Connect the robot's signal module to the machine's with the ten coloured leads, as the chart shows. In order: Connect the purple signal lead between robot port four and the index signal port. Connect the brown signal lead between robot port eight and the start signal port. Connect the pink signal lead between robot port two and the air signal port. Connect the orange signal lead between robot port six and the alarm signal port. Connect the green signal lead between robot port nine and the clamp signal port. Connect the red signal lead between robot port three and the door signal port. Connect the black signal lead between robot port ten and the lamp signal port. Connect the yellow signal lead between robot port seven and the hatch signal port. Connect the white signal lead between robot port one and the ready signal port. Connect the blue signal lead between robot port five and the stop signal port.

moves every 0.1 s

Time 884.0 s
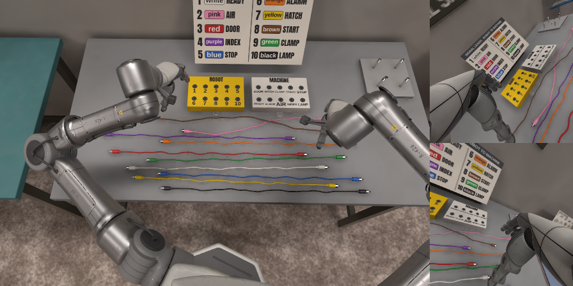C567 R579697349500600500543500590104t509490633i525612635m507613635r489613631e633664270 L469696378500600500457500410104t509510633i525388635m506387635r489387631e387691327

R501499498 L500499498
R501498498 L500498498
R500495498e499497501 L500494499e502497502
R500490499e499492501 L501489499e502492502
R501485499e500487501 L501485498e502487502
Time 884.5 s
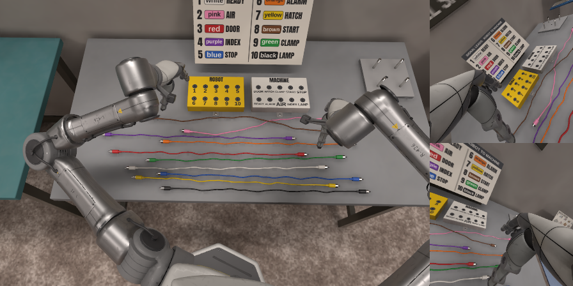C567 R579696349500600500543500590104t509490633i525612635m507613635r489613631e633662270 L469694378500600500457500410104t509510633i525388635m506387635r489387631e387690327

R501481498e500483501 L500481498e501483502
R500477498e500480501 L500476498e502480502
R500473498e499478501 L500473498e503478503
R500473499e499478501 L501473498e503478503
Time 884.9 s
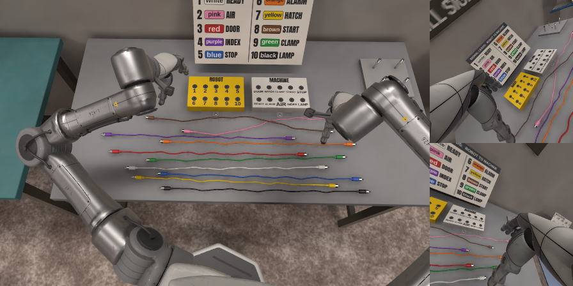C567 R579687349500600500543500590104t509490633i525612635m507613635r489613631e633654270 L469685378500600500457500410104t509510633i525388635m506387635r489387631e387681327

R501476499e499479501 L501476498e502479502
R501479498e500481501 L501478499e502481502
R501478498e500480501 L500478499e502481502
R500477498e500479501 L500477498e501480502
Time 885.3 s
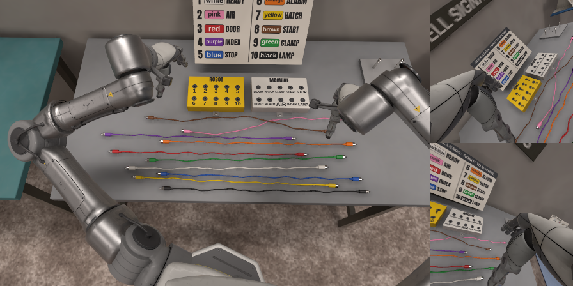C567 R579677349500600500543500590104t509490633i525612635m507613635r489613631e633645270 L469676378500600500457500410104t509510633i525388635m506387635r489387631e387672328

R500477499e499479501 L500477498e501479501
R500480498e499482501 L501479498e501481502
R501482498e500484501 L501482498e502484502
R501481498e500483501 L501482498e501484502
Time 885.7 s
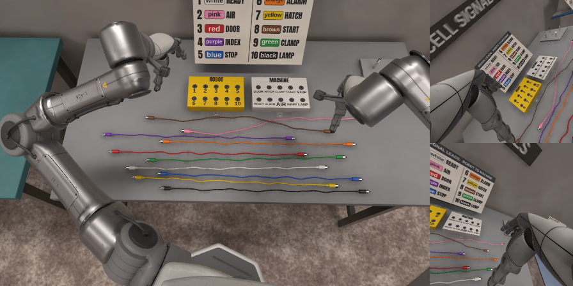C567 R579669349500600500543500590104t509490633i525612635m507613635r489613631e633636270 L469668378500600500457500410104t509510633i525388635m506387635r489387631e387664328

R501480499e500482502 L500480498e501482502
R500478498e500480502 L500477498e502480502
R500476498e500478501 L500475498e502478502
R501475498e499477501 L500475498e502477502
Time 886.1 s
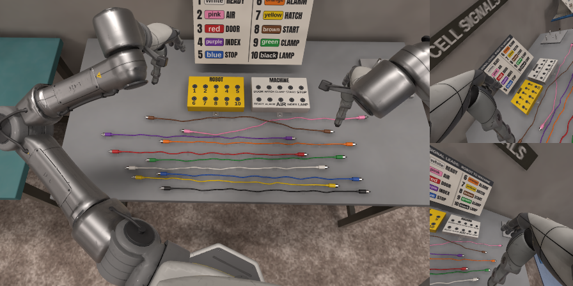C567 R579660349500600500543500590104t509490633i525612635m507613635r489613631e633628270 L469659378500600500457500410104t509510633i525388635m506387635r489387631e387655328

R501477498e499479501 L500477498e502479502
R501479498e500481501 L501479498e502481502
R500479499e500481502 L501478499e502480502
R500476499e499478502 L501476499e502478502
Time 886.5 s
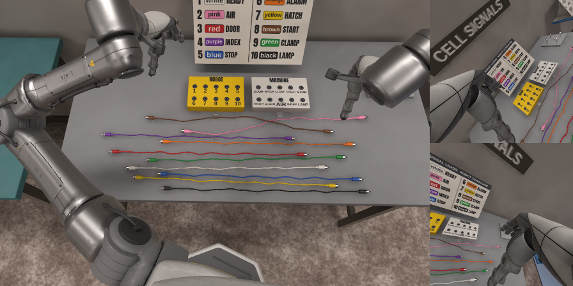C567 R579651349500600500543500590104t509490633i525612635m507613635r489613631e633619270 L469650378500600500457500410104t509510633i525388635m506387635r489387631e387646328

R500476498e499478501 L500476498e502478502
R501478498e500480501 L500477497e502481502
R501477498e500480501 L500476498e502480502
R501477498e500479501 L501477498e502479502
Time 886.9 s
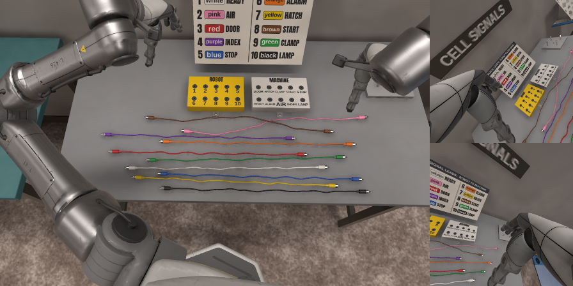C567 R579643349500600500543500590104t509490633i525612635m507613635r489613631e633609270 L469642378500600500457500410104t509510633i525388635m506387635r489387631e387637328

R501477498e499479501 L501477498e502479502
R501479498e499481501 L500479498e502481502
R500480498e499483502 L500480498e502483502
R500482498e500483502 L500482498e501484502
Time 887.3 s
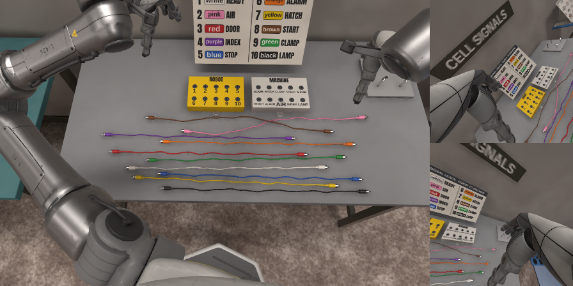C567 R579634349500600500543500590104t509490633i525612635m507613635r489613631e633601270 L469633378500600500457500410104t509510633i525388635m506387635r489387631e387629327

R500486498e501485502 L501486498e501485501
R501491498e501490501 L501491498e501490501
hold
hold
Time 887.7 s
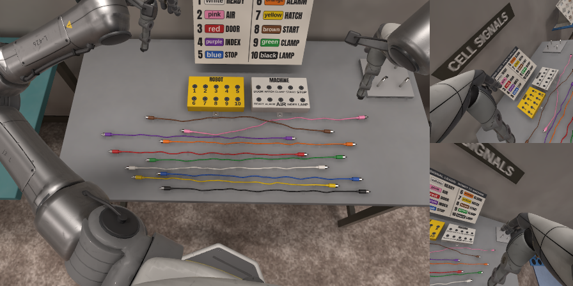C567 R579630349500600500543500590104t509490633i525612635m507613635r489613631e633596270 L469629378500600500457500410104t509510633i525388635m506387635r489387631e386624327

L500497499
hold
L500498498
B500500501
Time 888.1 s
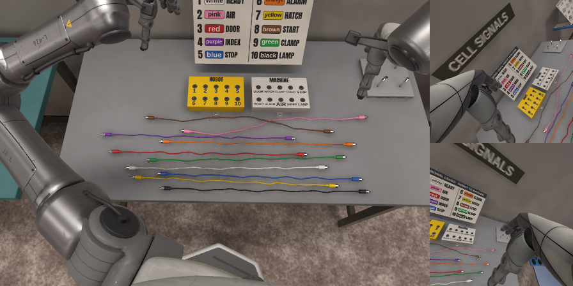C567 R579630350500600500543500590104t509490633i525612635m507613635r489613631e633596270 L469629378500600500457500410104t509510633i525388635m506387635r489387631e387624327

B502497509
B506491523
B510484539
B514478553
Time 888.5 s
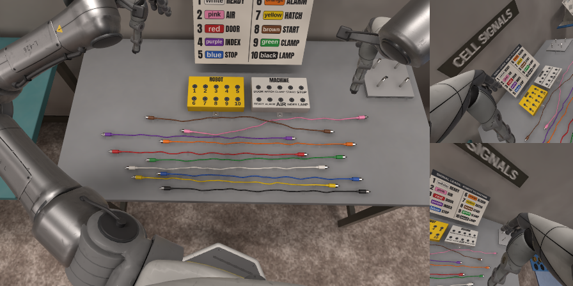C567 R574630354500600500538500593104t509490633i525612635m507613635r489613631e633596278 L463629376500600500462500407104t509510633i525388635m506387635r489387631e384624321

B517474565
B519472572
B519471574
B519472572
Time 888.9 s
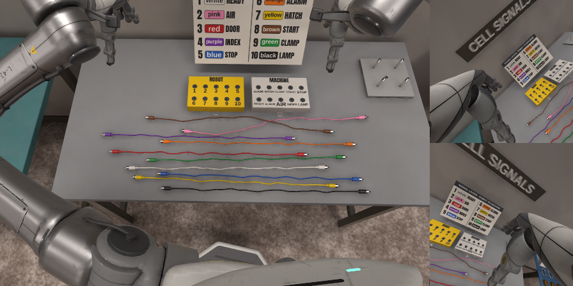C567 R560630369500600500519500598104t509490633i525612635m507613635r489613631e632596305 L447629369500600500481500402104t509510633i525388635m506387635r489387631e379624299

B517475565
B514479555
B510484541
B506490524
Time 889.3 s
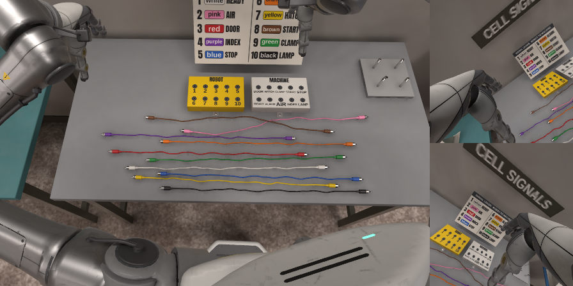C567 R546630378500600500504500600104t509490633i525612635m507613635r489613631e626596327 L434629361500600500496500400104t509510633i525388635m506387635r489387631e378624280

hold
hold
hold
hold
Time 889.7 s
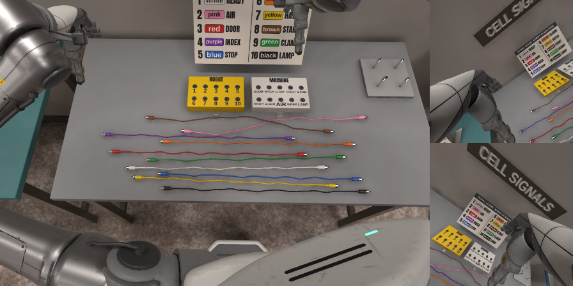C567 R544630378500600500502500600104t509490633i525612635m507613635r489613631e626596329 L432629358500600500498500400104t509510633i525388635m506387635r489387631e378624278

hold
hold
hold
hold
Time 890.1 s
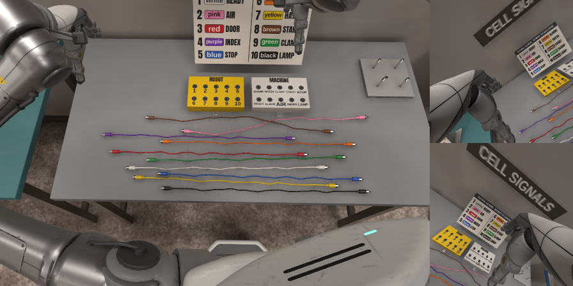C567 R544630379500600500502500600104t509490633i525612635m507613635r489613631e626596329 L432629359500600500498500400104t509510633i525388635m506387635r489387631e378624278

hold
R501499498
R500500498500500501500
R496503496498499504500
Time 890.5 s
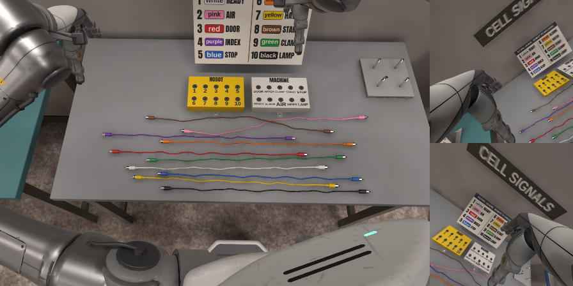C567 R544630379500600500502500600104t509490633i525612635m507613635r489613631e626596329 L432629359500600500498500400104t509510633i525388635m506387635r489387631e378624278

R491506493496499508500e501508502
R484509489494498513500e502510502
R478510484492498518500e505512501
R472509478489499523500e506518502
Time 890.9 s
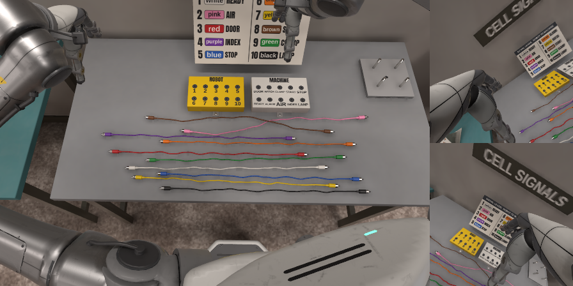C567 R536634375484598492499508600104t509490633i525612635m506613635r489613631e627600329 L432629359500600500498500400104t509510633i525388635m506387635r489387631e378624278

R468506474485500527500e508523502
R465502470481501532500e510527501
R464495468477503537500e511531500
R465484468472506541500e514533498
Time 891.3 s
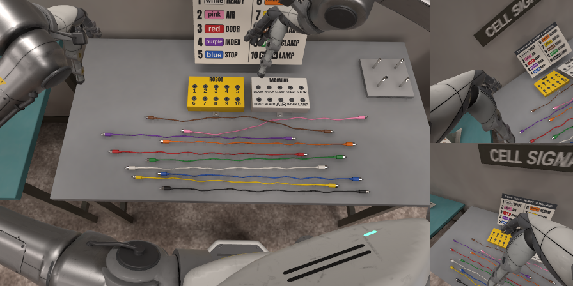C567 R520634363445578471492530595104t509490633i525612635m506613635r489613631e631609329 L432629359500600500498500400104t509510633i525388635m506387635r489387631e378624278

R469473471466509544500e514536497
R476461478461512546500e515537495
R486452489456515547500e515541494
R499445504450517548500e516542491
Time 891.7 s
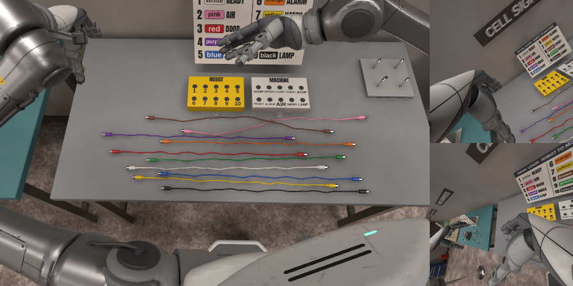C567 R508620354412522458479560577104t509490633i525612635m506613635r489613631e637622327 L432629359500600500498500400104t509510633i525388635m506387635r489387631e378624278

R514443519444519550500e515546489
R529446532437520550500e515546487
R542454539431518551500e513545486
R551467542428514551500
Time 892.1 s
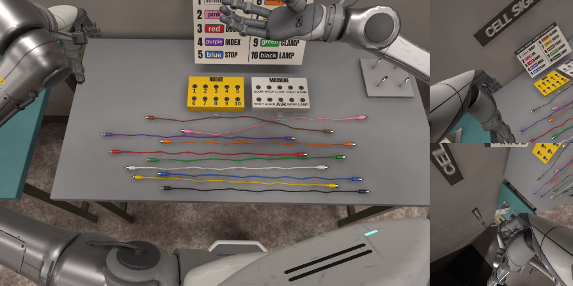C567 R517592367425434510437575519104t509490633i525612635m506613635r489613631e644637322 L432629359500600500498500400104t509510633i525388635m506387635r489387631e378624278

R555481539428509551500
R555497534430505551500
R554513529433503551500e502540486
R551528525435503551500e503536485
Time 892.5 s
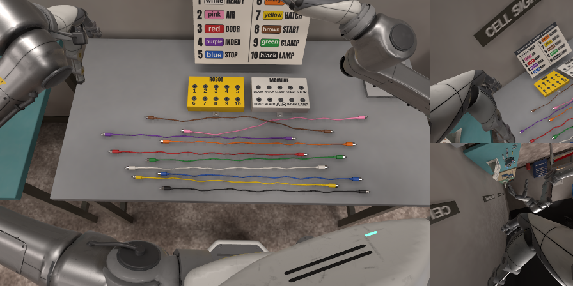C567 R541590385476448582403511479104t509490633i525612635m506613635r489613631e647651316 L432629359500600500498500400104t509510633i525388635m506387635r489387631e378624278

R548538518437503550500e503534484
R543548510440504549500e503533483
R539557503443506547500e504531481
R537569499444510543500e505527480
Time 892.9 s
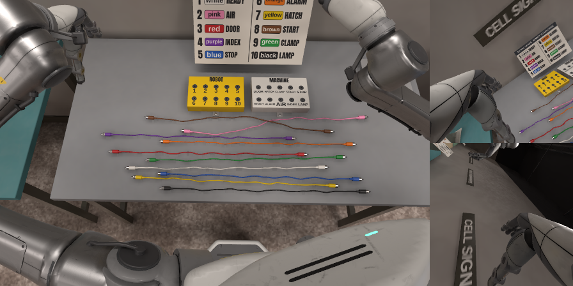C567 R559612391493521598423437508104t509490633i525612635m506613635r489613631e650663309 L432629359500600500498500400104t509510633i525388635m506387635r489387631e378624278

R537580494445515536500e508523478
R539590488448519527500e511518476
R540593482452522518500e514513475
R540591475457522511500e514508476
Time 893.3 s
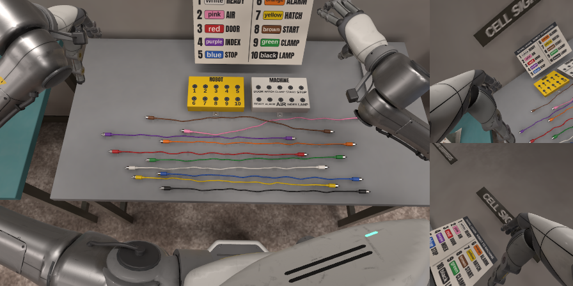C567 R574650386491578562461440569104t509490633i525612635m506613635r489613631e654671298 L432629359500600500498500400104t509510633i525388635m506387635r489387631e378624278

R538582470461522506500e514504478
R535572466466520502500e512503481
R531559465471518500500e510501484
R526547467476515499500e508501487
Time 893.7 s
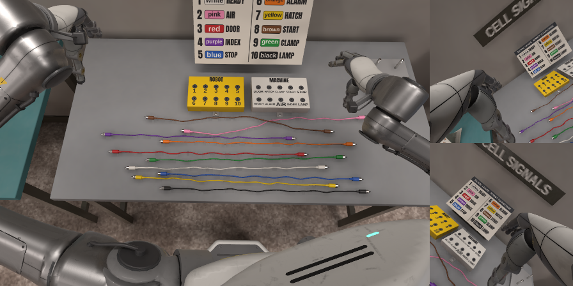C567 R588681371497598521488478597104t509490633i525612635m506613635r489613631e660673288 L432629359500600500498500400104t509510633i525388635m506387635r489387631e378624278

R522535472481512498500e506499491
R516525478486509498500e504499495
R510515485491506498500
R505506492
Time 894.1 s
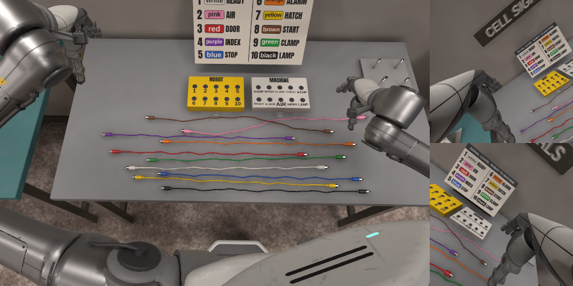C567 R595692362499600503500497600104t509490633i525612635m506613635r489613631e662673285 L432629359500600500498500400104t509510633i525388635m506387635r489387631e378624278

R502501497498501499500
hold
hold
hold
hold
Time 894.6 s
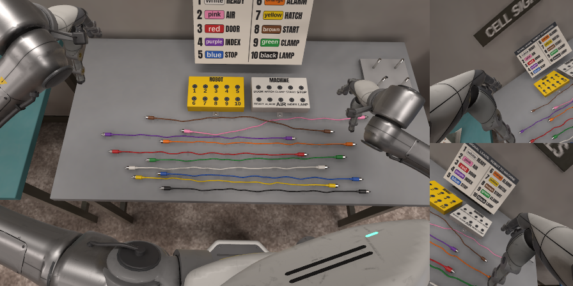C567 R596693361500600500502500600104t509490633i525612635m506613635r489613631e662673285 L432629359500600500498500400104t509510633i525388635m506387635r489387631e378624278

hold
R501499498
hold
R501499498
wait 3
Li498500500m500509500r500503500
Li496500500m499532493r499526500
Li493500500m499556471r499558482
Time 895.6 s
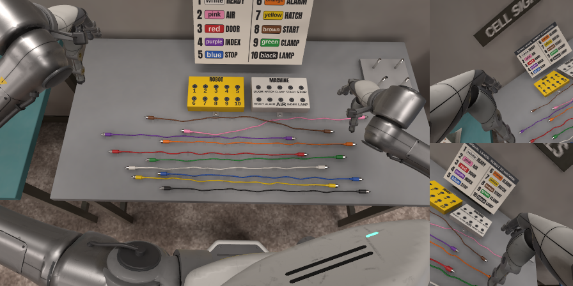C567 R596692361500600500502500600104t509490633i525612635m506613635r489613631e662673285 L432629359500600500498500400103t509510633i524387635m506394635r489390631e378624278

Li494500500m500550453r500561454
Lm501528456r501537447
Lm501509476r502512465
Lm501502491
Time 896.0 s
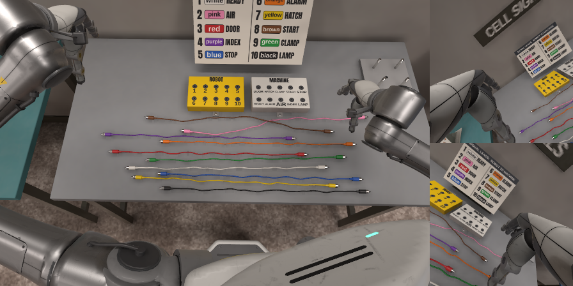C567 R596692361500600500502500600104t509490633i525612635m506613635r489613631e662673285 L432629359500600500498500400074t509510633i517388634m506452585r488456582e378624278

Li499500500r501500493
hold
hold
Ri498500500m499491500r500497500
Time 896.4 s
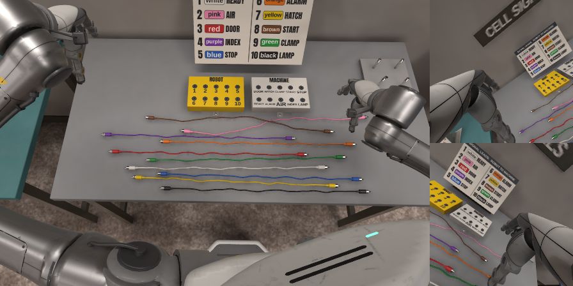C567 R596692361500600500502500600104t509490633i525612635m506613635r489613631e662673285 L432629359500600500498500400074t509510633i516388634m507453581r490457571e378624278

Ri496500500m499468493r499473500
Ri493500500m499444471r499442481
Ri494500500m501450453r500439454
Rm503471456r501464447
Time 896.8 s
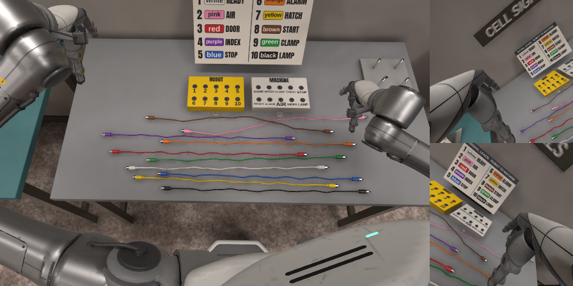C567 R596692361500600500502500600077t509490633i518612635m505556606r488554610e662673285 L432629359500600500498500400074t509510633i516388634m507453581r490457571e378624278

Rr501489466
Rm500498491r501498488
Rr501500493
hold
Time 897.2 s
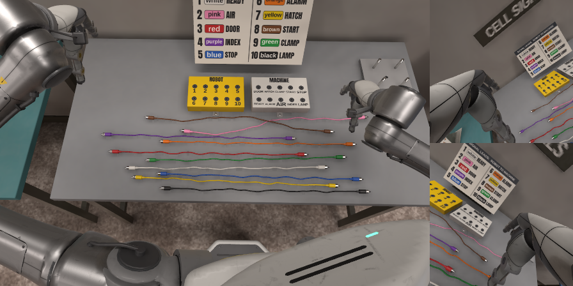C567 R596692361500600500502500600073t509490633i517612634m507547581r489543575e662673285 L432629359500600500498500400074t509510633i516388634m507453581r490457571e378624278

hold
hold
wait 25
R499502499t500505501i499493501 L499506499500500501500t501495501i500506501
R497505500500500498500t501508501i499489501 L497513500500500502500t501492501i500510501
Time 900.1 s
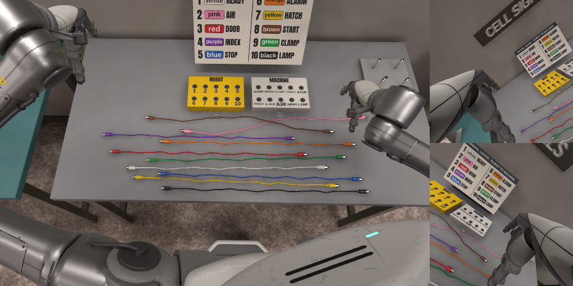C567 R596693361500600500502500600071t509491633i517610635m507547581r489544571e662673285 L432629359500600500498500400071t509509633i516390635m507453581r490457571e378624278

R494509500500500496500t502510501i500488501 L494523501500500504500t502490501i500511501
R492512501500500495500t502510500i500490500 L492532502500500505500t502490500i500510500
R489516501501500494500t501509500i500490500 L490542503500500507500t501491500i500510500
R488519502501500493500t502509500i500489500 L489548504501500508500t501491500i500511500
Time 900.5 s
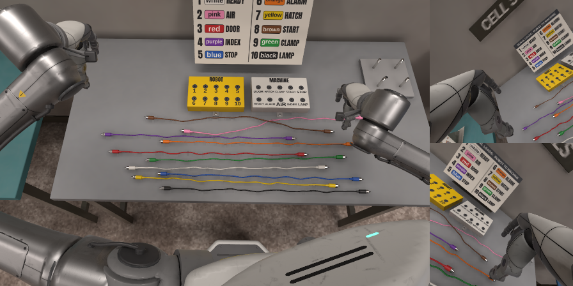C567 R593698362507600500502500600050t511504634i516595635m507547581r489544571e658676288 L428642360493600500498499400051t511496634i516405635m507453581r490457571e377629275

R486523502500500492500t502509500i500489500 L488551504501500509500t501491500i500511500
R484525502500500491500t502509500i500489500 L487552504500500509500t502491500i500511500
R483527502500500490500t502509500i500490500 L487553504500500508500t501491500i500510500
R482529503500500489500t501509500i500490500 L487554504501500509500t501491500i500510500
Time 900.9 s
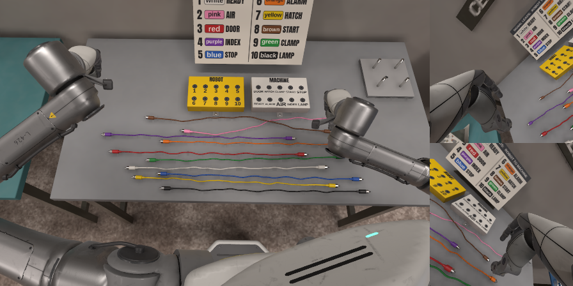C567 R587708363520598500502500600032t513516634i516581635m507547581r489544571e650682293 L422664363481598500498499400033t513485634i516419636m507453581r490457571e376638272

R482530503500500489500t501508500i500489500 L487553504501500509500t501492500i500511500
R482530503500500489500t501508500i500495500 L487553505501500509500t501493500i500506500
R482531502500500489500t501509500i500495500 L488553505500500509500t501492500i500506500
R482530503501500489500t502509500i500497500e473509514 L488553505500500509500t502490500
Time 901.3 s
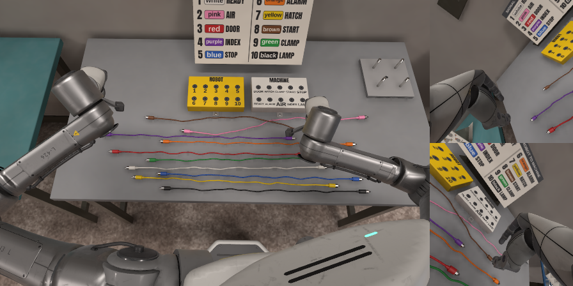C567 R580721365535594499502500600017t514526634i516572636m507547580r489544571e639688299 L416686365469595500498500400018t514475634i516428636m507453580r490457571e378650270

R482529503501499490500t500509498i501487497m500500499r500500499 L488553505501500509500t501491498i502513497m500500499r500500499
R484527502500499490500t500500499i500498500m500500499r500499500 L488554504501500509500t500500499i500501500m499500500r499500500
R486524501500500491500t500501500m499500500 L488553504501500509500t500499500
R488521501500500493500t500509498i501493498m500500499r500500499 L487553505501500509500t500493499i500505499m500500499r500500499
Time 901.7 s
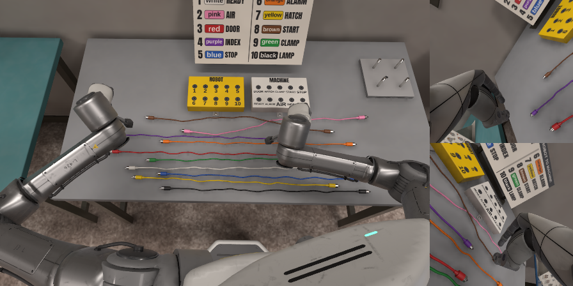C567 R574731366547588499502500600008t516532633i517565635m507547580r489543571e629691304 L411705367459591500498500400009t515469633i517435635m506453580r489457571e381662269

R490518501500500494500t500498501i500502500m500500501r500501500 L487553505501501509500t502479494i503521492m500500496r500500497
R491515502501500495500t500499501 L488551505501501508500t500501500i500497500m501500500r500500501
R493513501501500496500m500500501r500500501 L489547504501500508500t498507502m500500502r500500502
R494511500500500496500 L491540504501500507500m500500502
